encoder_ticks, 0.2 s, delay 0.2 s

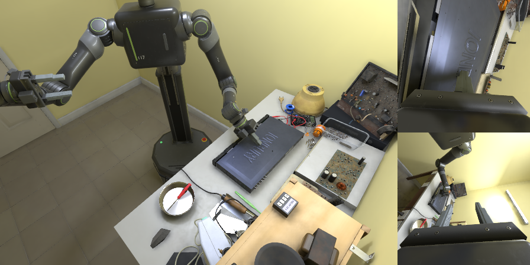R joints 56 36 69 127 -110 44, 549 -210 503, -34 93 -15, 7 18 98, 55. L joints -1 21 103 -19 -80 -27, 458 474 61, 36 62 -70, 36 60 72, 0. Torso joints 744. Camera 1127 253 846, -70 -6 -72, 0 100 -9
2686,2454,2838,3491,797,2549,55,2036,2289,3222,1827,1134,1743,0,744

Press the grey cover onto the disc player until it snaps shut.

2692,2449,2827,3484,794,2547,55,2038,2281,3185,1825,1161,1749,0,743
